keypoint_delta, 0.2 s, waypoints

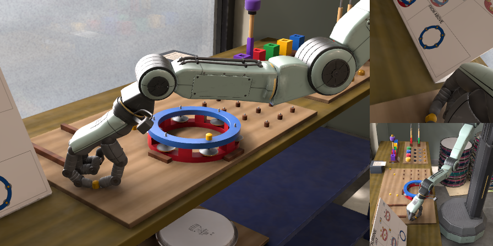R -176 531 895, 0 100 0, -100 0 2, 2, tips 22 39 128, 25 69 130, 8 53 86, -14 49 77. Camera 1320, 0 40 92, 100 -1 0

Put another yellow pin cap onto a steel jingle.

R502495501496500499505500499t501504498i501496499m500500496r500500498
